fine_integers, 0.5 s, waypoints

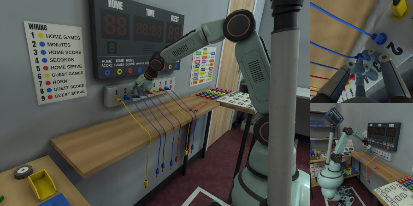R 590 83 991, 59 -5 -80, 80 -5 59, 21, tips 0 28 103, 14 2 145, -12 1 145. Base. Camera -92 719 1262, 62 -72 -32, -74 -67 5
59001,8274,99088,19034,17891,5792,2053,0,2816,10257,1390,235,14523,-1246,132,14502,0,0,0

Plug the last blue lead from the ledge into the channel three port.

59126,8274,99092,19032,17876,5811,565,0,2824,10162,1155,420,14353,-1099,358,14351,13,-1,-1
